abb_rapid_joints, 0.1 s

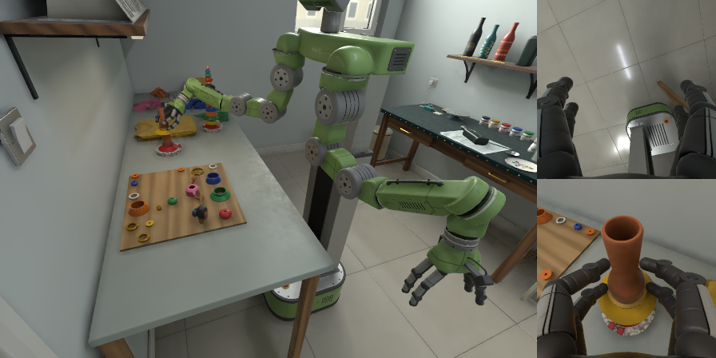R joints 48 20 57 26 88 -107 51, 614 -490 156, 70 42 -57, 51 -86 -1, 34, tips 18 -27 145, 18 24 145, -18 33 146, -18 -33 146. L joints 96 -11 80 52 57 -144 119, 29 659 124, -2 19 -98, 93 -36 -9, 126, tips 18 74 147, 18 -74 147, -18 -74 147, -18 74 147. Torso joints 646. Base. Camera 556 833 664, -31 -77 -56, -94 35 4
T_ROB_R: MoveAbsJ [48.2,19.6,56.6,26.5,87.8,-107.3,51.4], vmax, fine, tool0;
T_ROB_R: g_MoveTo 34.2;
T_ROB_R: Set_thumb [18.4,-26.5,145.3];
T_ROB_R: Set_index [18.4,23.7,144.9];
T_ROB_R: Set_middle [-18.4,33.3,146.2];
T_ROB_R: Set_ring [-18.4,-32.9,146.2];
T_ROB_L: MoveAbsJ [96.3,-10.8,80.2,52.4,56.9,-144.0,119.3], vmax, fine, tool0;
T_ROB_L: g_MoveTo 126.1;
T_ROB_L: Set_thumb [18.4,74.0,146.6];
T_ROB_L: Set_index [18.4,-74.1,146.5];
T_ROB_L: Set_middle [-18.4,-74.1,146.5];
T_ROB_L: Set_ring [-18.4,74.1,146.5];
Set_torso [645.8];
Set_base [0.0,0.0,0.0];

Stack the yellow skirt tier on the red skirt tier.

T_ROB_R: MoveAbsJ [48.2,18.8,53.3,26.9,86.3,-104.1,46.8], vmax, fine, tool0;
T_ROB_R: g_MoveTo 34.1;
T_ROB_R: Set_thumb [18.4,-26.8,145.6];
T_ROB_R: Set_index [18.4,23.4,144.8];
T_ROB_R: Set_middle [-18.4,22.5,144.8];
T_ROB_R: Set_ring [-18.4,-22.7,144.9];
